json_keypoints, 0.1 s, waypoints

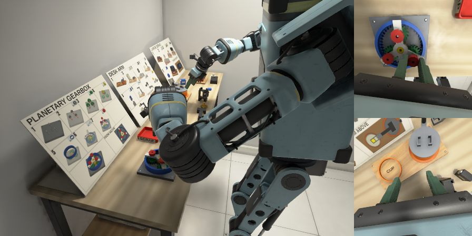R 407 -395 123, 46 -16 -87, -34 -94 -1, 60. L 376 133 71, -1 0 -100, -25 -97 0, 24. Base. Camera 160 769 576, 23 -84 -49, -96 -27 0
{"right": {"points": [351.7, -375.9, 227.7, 420.8, -357.5, 123.5, 394.0, -432.5, 122.9]}, "left": {"points": [377.8, 132.7, 191.2, 370.5, 111.7, 71.2, 381.6, 154.7, 71.2]}, "base": [0.0, 0.0, 0.000]}

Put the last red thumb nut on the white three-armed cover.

{"right": {"points": [351.3, -375.1, 227.4, 420.5, -357.0, 123.1, 393.9, -432.2, 122.9]}, "left": {"points": [377.7, 133.2, 186.2, 372.2, 117.7, 66.3, 380.0, 148.7, 66.1]}, "base": [0.5, -0.1, 0.000]}
